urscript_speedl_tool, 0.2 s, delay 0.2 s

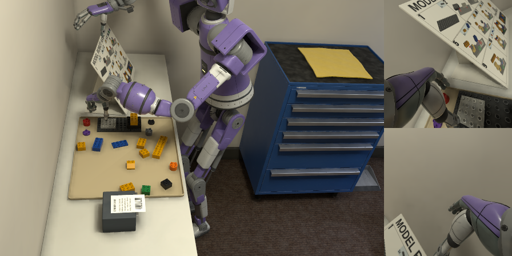R -356 784 1610, -35 92 -19, -82 -39 -42, 96, tips 15 -12 123, 21 106 124, 4 106 125, -13 107 122. L -290 1063 1394, 1 100 0, 78 -1 -62, 72, tips 15 -3 124, 24 -90 125, 7 -90 126, -10 -40 66. Base. Camera 1990, 7 62 78, 99 -11 0

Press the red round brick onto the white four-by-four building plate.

speedl(in_tool([0.000, 0.000, 0.000, 0.00, 0.00, 0.00]), a=5) # right
rq_move(0) # right
set_thumb([0.000, 0.000, 0.000]) # right
set_index([0.000, 0.000, 0.000]) # right
set_middle([0.000, 0.000, 0.000]) # right
set_ring([0.000, 0.000, 0.000]) # right
speedl(in_tool([-0.047, -0.062, 0.025, 0.02, 0.00, -0.36]), a=5) # left
rq_move(66) # left
set_thumb([0.000, 0.000, 0.000]) # left
set_index([0.000, 0.000, 0.000]) # left
set_middle([0.000, 0.000, 0.000]) # left
set_ring([0.000, 0.000, 0.000]) # left
set_base([0.000, 0.000, 0.00])
